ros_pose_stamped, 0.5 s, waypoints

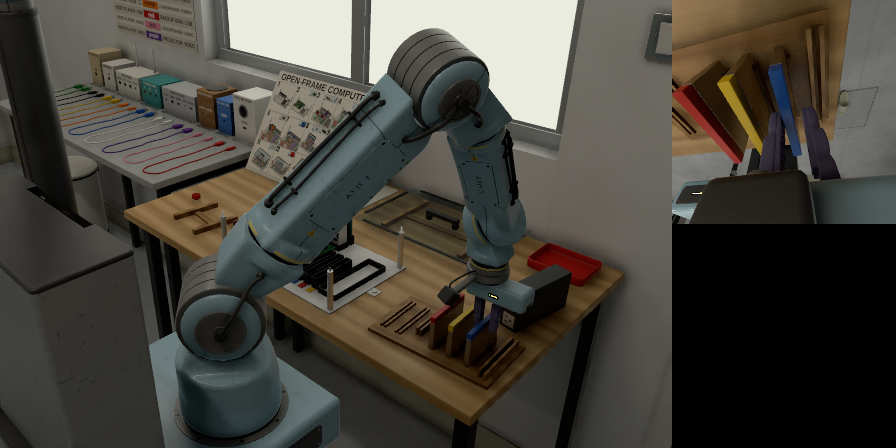R 477 -160 79, 0 -1 -100, 6 -100 1, 17. Base. Camera -359 -614 742, 64 61 -46, 69 -72 0
pose: {position: {x: 0.4774, y: -0.1604, z: 0.0786}, orientation: {x: 1.000, y: 0.031, z: 0.000, w: 0.003}}
gripper: {position: 0.0170}
base: {forward: 0.0000, left: 0.0000, turn_left: 0.000}

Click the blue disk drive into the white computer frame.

pose: {position: {x: 0.4773, y: -0.1603, z: 0.0788}, orientation: {x: 1.000, y: 0.031, z: 0.000, w: 0.003}}
gripper: {position: 0.0000}
